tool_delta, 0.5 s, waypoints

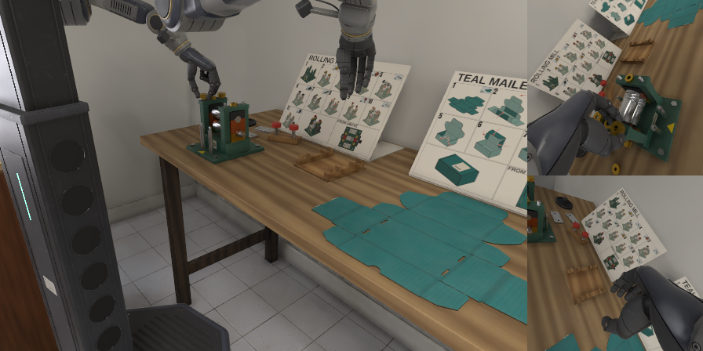R 183 164 833, 0 100 0, 27 0 96, 44, tips 15 17 124, 22 76 126, 4 76 126, -13 76 121, -27 78 109. L -184 237 1141, 0 100 -1, -100 0 1, 18, tips 15 -30 124, 24 -63 126, 6 -64 125, -10 -43 56, -22 -42 51. Base. Camera 411, 0 41 91, 100 0 0

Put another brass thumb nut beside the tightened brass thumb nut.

R500500500t500500500i500501500m500500500l500500500 L500498502501500579485t501485496i499507498m500506498r500501500l500500500
